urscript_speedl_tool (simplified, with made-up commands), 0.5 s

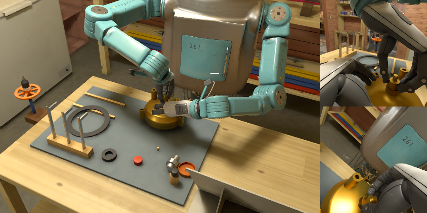R 25 680 883, 0 100 0, 46 1 89, 17, tips 15 30 125, 21 63 125, 4 61 126. L 36 704 845, -24 66 71, 96 9 25, 66, tips 16 -6 124, 21 -87 125, 4 -87 125. Base. Camera 792, 1 64 77, 100 -1 0

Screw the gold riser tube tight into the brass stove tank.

right: speedl(in_tool([-0.001, 0.002, 0.001, 0.01, 0.01, 1.79]), a=5)
right: rq_move(253)
right: set_thumb([-0.001, 0.001, -0.001])
right: set_index([-0.001, -0.013, -0.001])
right: set_middle([0.000, 0.000, -0.001])
left: speedl(in_tool([0.000, 0.000, 0.000, 0.00, 0.00, 0.00]), a=5)
left: rq_move(86)
left: set_thumb([0.000, 0.000, 0.000])
left: set_index([0.000, 0.000, 0.000])
left: set_middle([0.000, 0.000, 0.000])
set_base([0.000, 0.000, 0.000])
